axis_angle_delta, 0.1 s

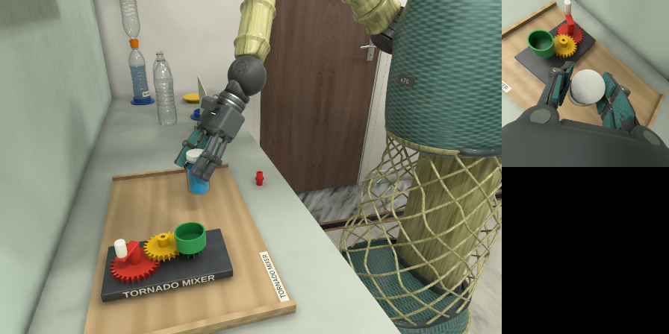R 854 100 153, 62 24 -74, 36 -93 0, 49. Camera 971 745 478, -32 -83 -45, -93 36 0

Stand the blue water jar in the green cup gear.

position: 1.8 5.0 1.5; rotation: -0.01 -0.14 0.99 3.6; gripper: 3.9
